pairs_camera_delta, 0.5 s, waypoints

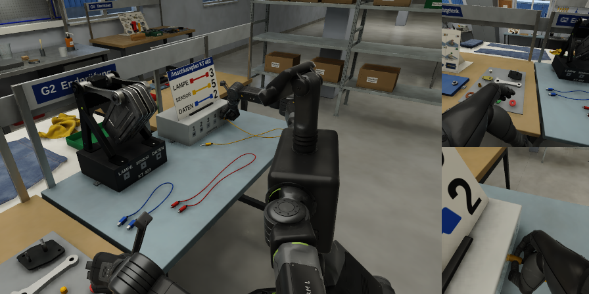R 10 -152 1685, -58 72 38, 55 0 84, 1, tips 17 35 106, 18 57 109, 6 46 62, -10 43 55, -22 42 50. L -223 270 705, 9 34 93, 99 6 -12, 96, tips 15 12 123, 21 -106 124, 4 -106 125, -13 -107 122, -28 -104 102. Base. Camera 757, 0 -87 -50

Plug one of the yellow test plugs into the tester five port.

R: position x=+0 y=-1 z=+1 rotation rx=+0.1 ry=+0.0 rz=+0.1 grip=+5 thumb thumb_x=+0 thumb_y=-4 thumb_z=+0 index index_x=+0 index_y=+4 index_z=+0 middle middle_x=+0 middle_y=+0 middle_z=-1 ring ring_x=+0 ring_y=+0 ring_z=+0 little little_x=+0 little_y=+0 little_z=-1 | L: position x=+1 y=+0 z=-1 rotation rx=+0.1 ry=+0.0 rz=+0.0 thumb thumb_x=+0 thumb_y=+0 thumb_z=+0 index index_x=+0 index_y=+0 index_z=+0 middle middle_x=+0 middle_y=+0 middle_z=+0 | base forward=+0 left=+0 turn_left=+0.0
